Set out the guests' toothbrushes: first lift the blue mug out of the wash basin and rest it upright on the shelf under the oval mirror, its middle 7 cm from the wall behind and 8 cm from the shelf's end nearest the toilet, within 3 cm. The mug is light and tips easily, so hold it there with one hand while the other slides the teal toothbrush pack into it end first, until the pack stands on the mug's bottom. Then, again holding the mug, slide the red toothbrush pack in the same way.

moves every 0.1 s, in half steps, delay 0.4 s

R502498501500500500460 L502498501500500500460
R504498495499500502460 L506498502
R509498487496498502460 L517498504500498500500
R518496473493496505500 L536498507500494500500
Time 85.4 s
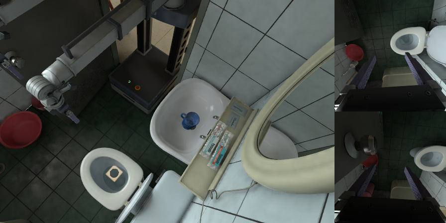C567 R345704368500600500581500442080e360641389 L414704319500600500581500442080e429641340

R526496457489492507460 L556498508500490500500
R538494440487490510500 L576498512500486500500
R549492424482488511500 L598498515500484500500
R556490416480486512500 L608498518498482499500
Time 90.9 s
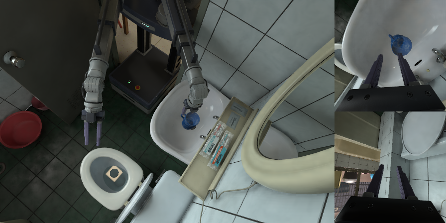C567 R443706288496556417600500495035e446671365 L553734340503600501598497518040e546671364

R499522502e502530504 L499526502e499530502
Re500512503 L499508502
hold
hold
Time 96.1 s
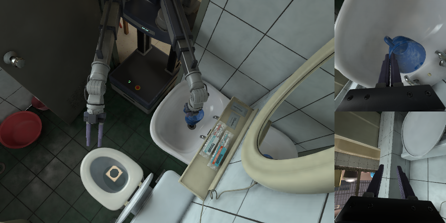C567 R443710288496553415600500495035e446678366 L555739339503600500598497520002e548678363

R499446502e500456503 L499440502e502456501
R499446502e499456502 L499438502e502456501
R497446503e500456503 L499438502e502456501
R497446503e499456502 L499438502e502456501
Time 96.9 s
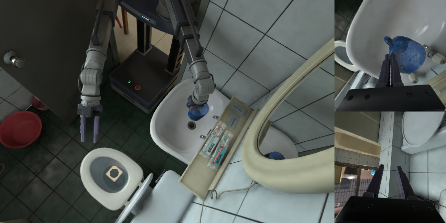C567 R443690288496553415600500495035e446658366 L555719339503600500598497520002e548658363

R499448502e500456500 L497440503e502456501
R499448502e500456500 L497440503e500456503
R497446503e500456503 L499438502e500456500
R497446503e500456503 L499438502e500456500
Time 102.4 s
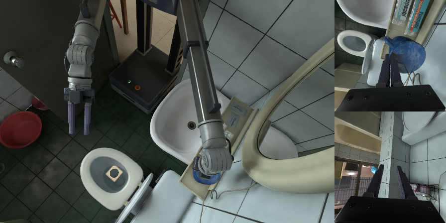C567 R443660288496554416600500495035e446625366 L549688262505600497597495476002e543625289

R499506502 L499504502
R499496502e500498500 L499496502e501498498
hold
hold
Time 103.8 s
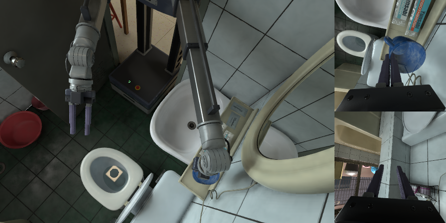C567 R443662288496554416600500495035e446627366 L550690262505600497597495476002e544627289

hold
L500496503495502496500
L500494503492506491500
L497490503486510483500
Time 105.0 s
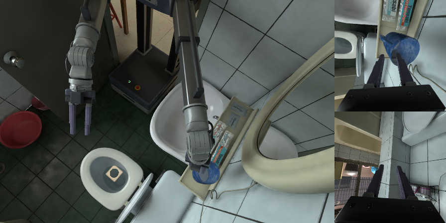C567 R443662288496554416600500495035e446627366 L549686262525594475589468468032e533627302

L567486539500514484500
L580492548505510488500
L578496548508506491500
L560496538506504492500
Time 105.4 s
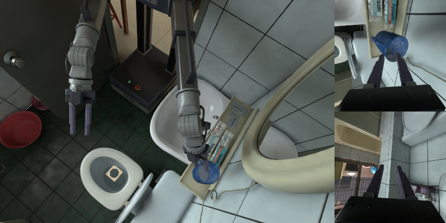C567 R443662288496554416600500495035e446627366 L552680264536584460578449464033e528627313

L537496524504502495500
L517496511
L505496504
hold
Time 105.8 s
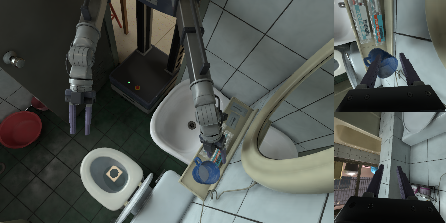C567 R443662288496554416600500495035e446627366 L569679273540583460571445456050e539627322

hold
R499498502 L499498502
R499508502e500510500 L497506503e498510499
R499524502e500526500 L497522503e498526499
R499540502e501540498 L499540502e500540497
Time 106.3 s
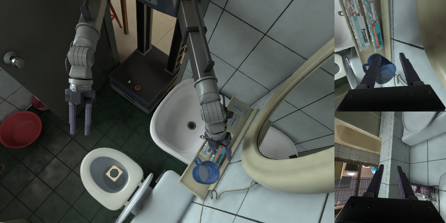C567 R443662288496554416600500495035e446627366 L573679275541583461570444456050e543627325

R499550502e500546497 L500550500e502546494
R500552503e500546497 L499552502e505546494
R499548504e501544498 L497548503e501544498
R497538503e500544503 L499538504e497544503
R499522502e500530503 L500522503e496530502
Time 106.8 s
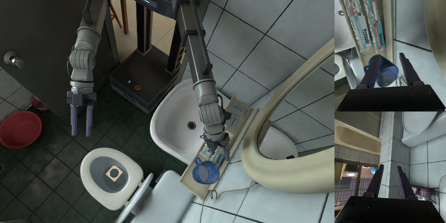C567 R443667288496555416600500495035e446632365 L572684275541583461570445455050e543632324

hold
hold
hold
hold
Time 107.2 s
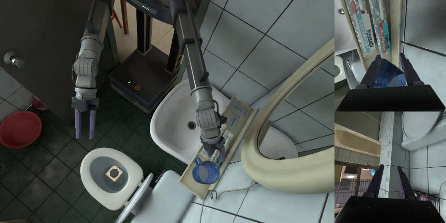C567 R443677288496555417600500495035e446642365 L572695275540583461570445455050e543642324

L499498502
L498502499502502504500
L498508493502502513500
L500518487503504521500
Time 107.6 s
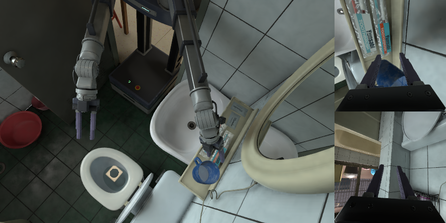C567 R443678288496555416600500495035e446644366 L572696275541583461570444456050e543644325

L501522483507506529500
L500522484510504532500
L498520490514502527500
L497516495516500521500
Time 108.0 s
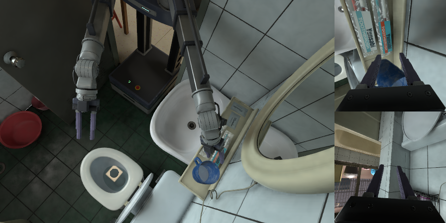C567 R443678288496555416600500495035e446644366 L572697274535585462573449454050e545644323

L495512496516498519500
L497508500512498513500
L499502502506500508500
hold
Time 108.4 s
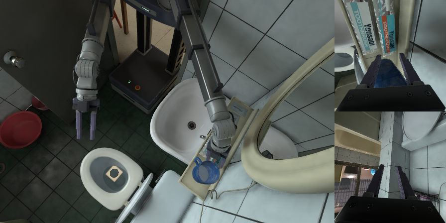C567 R443678288496555416600500495035e446644366 L572703271516594468580469449050e556644316

L497498503502500501500
hold
hold
hold
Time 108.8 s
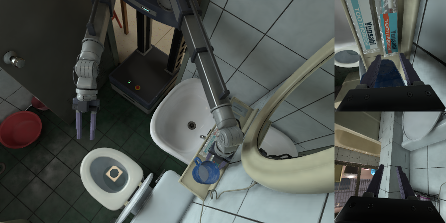C567 R443678288496555416600500495035e446644366 L572705270507597476583480447050e561644310

hold
R497498503 L499498502
R497502503 L500500500
R499504502 L499502502
R499504502 L499504502
R500504503 L499504502
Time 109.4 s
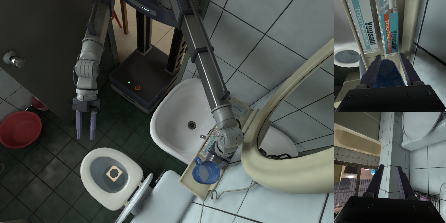C567 R443678288496555416600500495035e446644366 L572705270507597476583481447050e561644310

R499504502 L499504502
R499506502 L499504502
R499506502 L499506502
R499506502 L499506502
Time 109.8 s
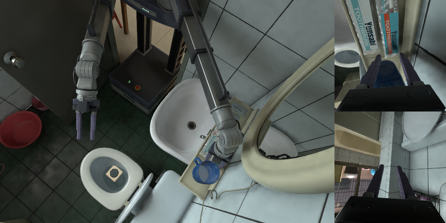C567 R443679288496554416600500495035e446645366 L572706270507597476583481447050e561645310

R499506502 L500506503
R499498502 L499496502
hold
hold
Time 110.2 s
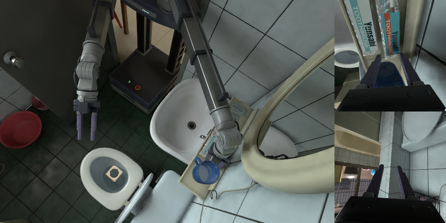C567 R443681288496554416600500495035e446647366 L572708270507597476583481447050e561647310

hold
hold
hold
hold
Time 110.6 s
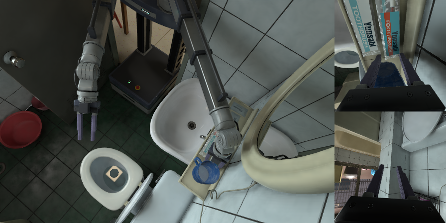C567 R443682288496555416600500495035e446647365 L572708270507597476583481447050e561647310

hold
L496496505
L495496506
L493496505
L493496505
L493496505
L492496506
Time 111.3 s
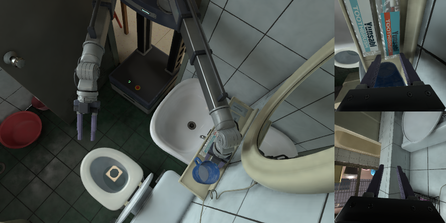C567 R443682288496555416600500495035e446647365 L572708270507597476583481447050e561647310

L493496505499500502500
L495494503495500503500
L499492502492502506500
L500490503491502508500
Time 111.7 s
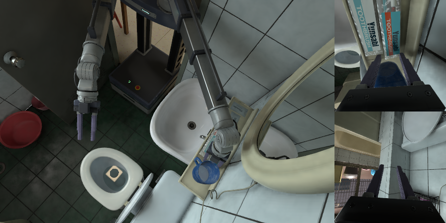C567 R443682288496555416600500495035e446647365 L571708271507597476583481447050e560647311

L500492503492502506500
L499494502
hold
L499496502
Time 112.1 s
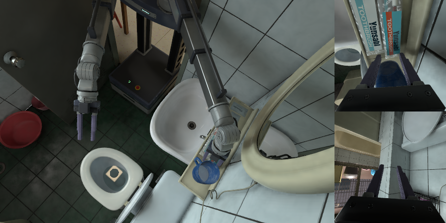C567 R443682288496555416600500495035e446647365 L570708271504596472583481448050e561647313

hold
hold
hold
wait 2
L502496501
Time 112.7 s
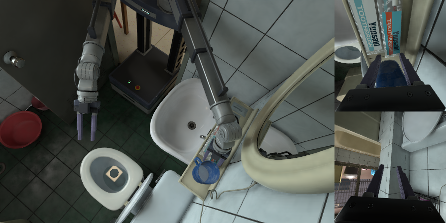C567 R443682288496555416600500495035e446647365 L570707271502595470583481448050e562647315

L506496500498502499500
L510496498500502497500
L510498498501502498500
L506500500506502500500
L503500500507500498500
L500502500508498497500
L499502502510498498500
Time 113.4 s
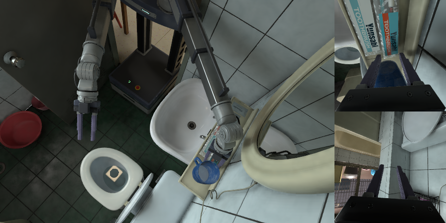C567 R443682288496555416600500495035e446647365 L571707271503595470582481447050e563647315

L497502503511498496500
L499500502511498496500
L499500502
L499498502506500500500
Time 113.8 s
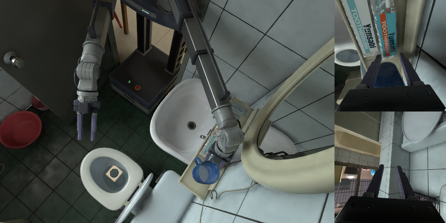C567 R443682288496555416600500495035e446647365 L572708270504597475582483446050e563647311

hold
hold
hold
hold
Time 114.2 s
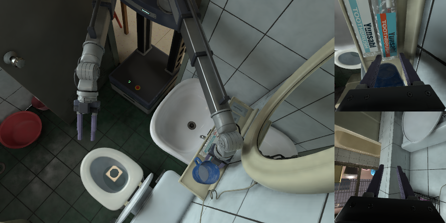C567 R443682288496555416600500495035e446647365 L572709270506598481583485446050e562647307

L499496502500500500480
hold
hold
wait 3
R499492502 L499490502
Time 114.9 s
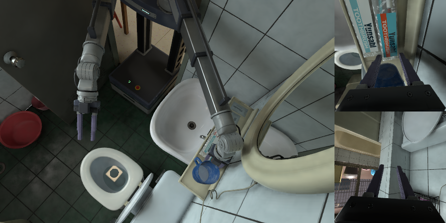C567 R443682288496555416600500495035e446647365 L572709270506598483582486445045e562647306

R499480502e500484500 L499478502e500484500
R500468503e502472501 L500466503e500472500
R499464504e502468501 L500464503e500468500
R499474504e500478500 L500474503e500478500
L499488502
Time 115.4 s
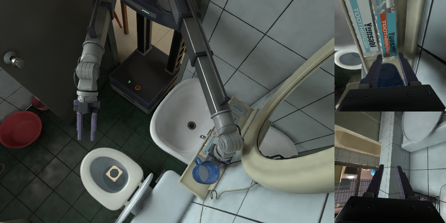C567 R443681288496555416600500495035e446647365 L572708270506598483582486445044e562647306

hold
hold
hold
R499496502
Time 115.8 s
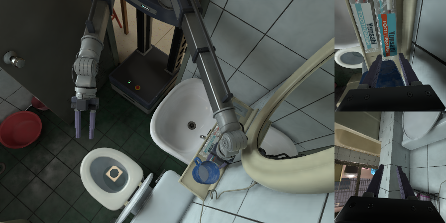C567 R443675288496555416600500495035e446641366 L572703271506598483582486445045e562641306

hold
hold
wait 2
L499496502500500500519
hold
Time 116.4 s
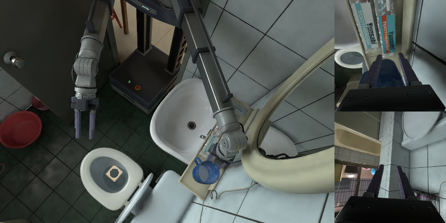C567 R443675288496554416600500495035e446641366 L572703270506598483582486445045e562641306

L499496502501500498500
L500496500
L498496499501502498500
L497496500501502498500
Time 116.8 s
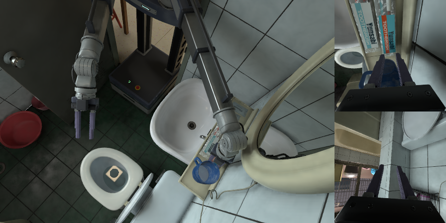C567 R443675288496554416600500495035e446641366 L572703270506598483582486445030e562641306

hold
L499496502
hold
hold
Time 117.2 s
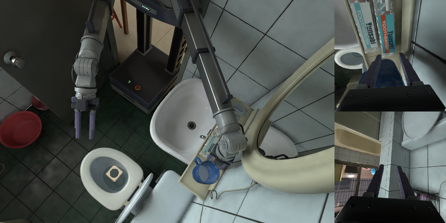C567 R443675288496554416600500495035e446641366 L572703270507598484582485444051e562641305

hold
R499498502 L499498502
R499500502
R499502502 L499500502
R499504502 L499502502
R499504502 L499504502
R499504502 L499504502
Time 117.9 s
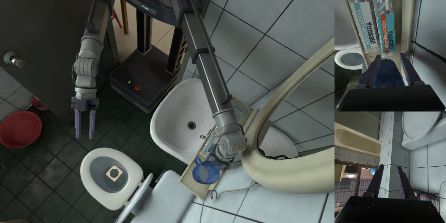C567 R443676288496554416600500495035e446641366 L572703270507598484582485444051e562641305

R499506504 L500506503
R499508504 L500506503
R499506502 L499506502
R499506502 L499506502
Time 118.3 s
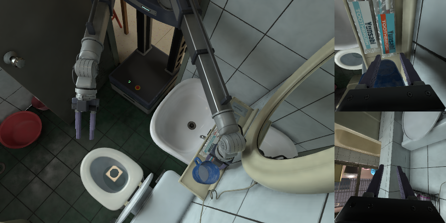C567 R443677288496555416600500495035e446642365 L572705270507598484582485444051e562642305

R499506502 L499506502
R499506502 L499504502
R499504502 L499502502
R499502502 L499502502
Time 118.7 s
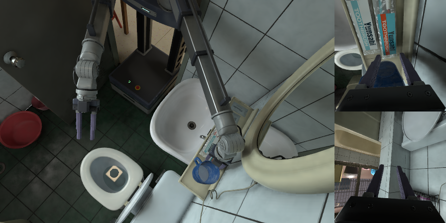C567 R443679288496554416600500495035e446644366 L572707270507598484582485444051e562644305

R500502503 L499502502
hold
L500498503
R497498503
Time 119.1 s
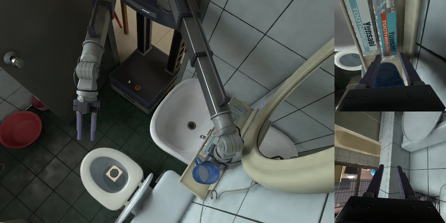C567 R443681288496555416600500495035e446646365 L572708270507598484582485444051e562646305

hold
hold
hold
L499496502501500498479
hold
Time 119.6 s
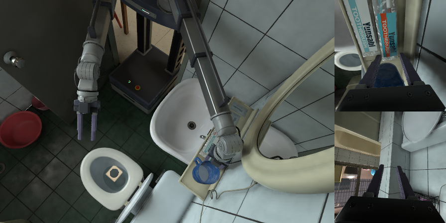C567 R443681288496554416600500495035e446647366 L572709270507598484582485444051e562647305

hold
hold
hold
hold
hold
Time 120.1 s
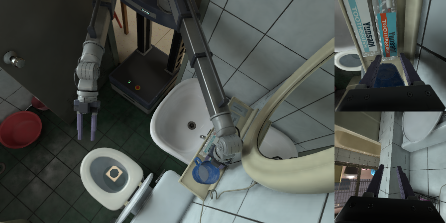C567 R443682288496555416600500495035e446647366 L572709270507599485582485444051e561647304

hold
R499492502 L499492502
R499480502e501484498 L497480503e502484501
R499468502e501470498 L497466503e502470501
R499464502e501468498 L499462502e502468501
R500474503e500478500 L499472502e502478501
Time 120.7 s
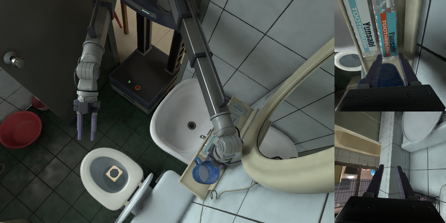C567 R443682288496555416600500495035e446647366 L572709270507599485582485444044e561647304

hold
hold
hold
hold
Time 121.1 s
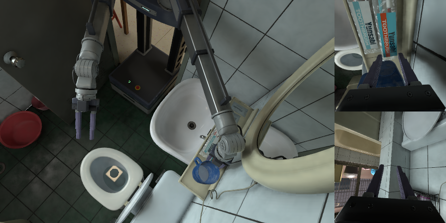C567 R443677288496555416600500495035e446642365 L572704270507599485582485444044e561642304

hold
L494494508497500497500
L484494515494500495500
L470490529491500489500
L459486539487500484500
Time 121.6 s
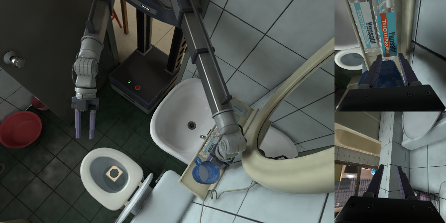C567 R443676288496555416600500495035e446641366 L572703270507599485582485444044e561641304

L450482549484500479500
L443476554481500476500
L442474556480502477500
L442472553481500479500
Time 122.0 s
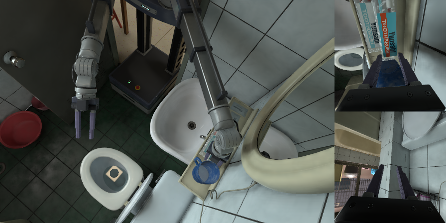C567 R443676288496555416600500495035e446641366 L569703273511598481581480445044e556641310

L450474547480496486500
L458478540479494497500
L473486529477490515500
L482492518475486529500
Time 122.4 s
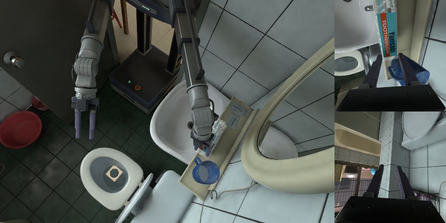C567 R443675288496555416600500495035e446641366 L557698284526591469576460448044e538641329

L491492511475484539500
L496488507474482546500
L498480506473482548500
L498472506474482546500
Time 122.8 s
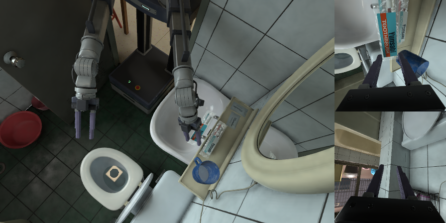C567 R443675288496555416600500495035e446641365 L548694292530585456577452459044e529641344

L496466507474482546500
L495458506473482548500
R508498499500498500500 L496452505471482546500
R524498494500496500500 L499444504472484542500
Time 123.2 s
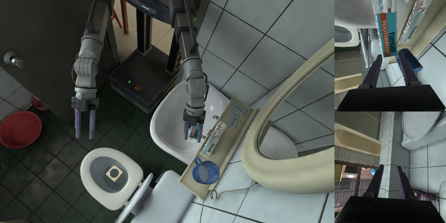C567 R443675288496555416600500495035e446641365 L547692293510582443594473478044e538641354

R547498488500492500500 L499434502466490534500
R568496485500486500500 L501420498461494524500
R588498483500482500500 L505408494453498512500
R598496481500482500500 L508394491449502501500
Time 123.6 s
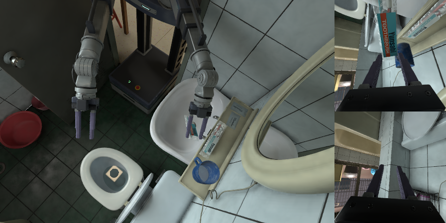C567 R444675288497555416600500496035e447641365 L547685294492569428600504494044e546641364

R605496482500482500500 L509386489444504494500
R605496485500480500500 L510382488444504492500
R605496487501480498500 L510378488444504492500
R603496490500482497500 L510380488444504492500
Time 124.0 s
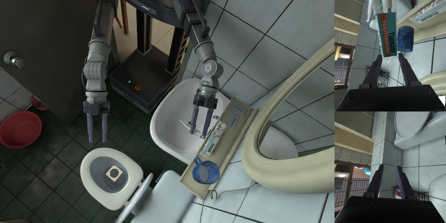C567 R458676284504554416600500505035e455641362 L548669293485544412597522495044e550641373

R603494493498482499500 L511382483444502492500
R605496495498480499500 L515388479447502491500
R606494496500480500500 L523404464456504494500
R603494499500480500500 L532426451466506497500
